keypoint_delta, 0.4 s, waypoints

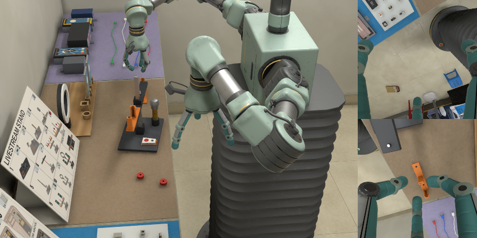R -174 967 1708, -1 100 0, -69 -1 72, 37, tips 0 -26 146, 23 13 146, -23 13 147. L 51 770 1003, 0 100 0, -8 0 100, 142, tips 0 82 147, 71 -41 147, -71 -41 147. Base. Camera 1959, -1 59 81, 100 1 0

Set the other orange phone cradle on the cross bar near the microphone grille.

R496588567494501500513501504t500500500i501501500m500500500 L500500501500500499500500499 B500500500
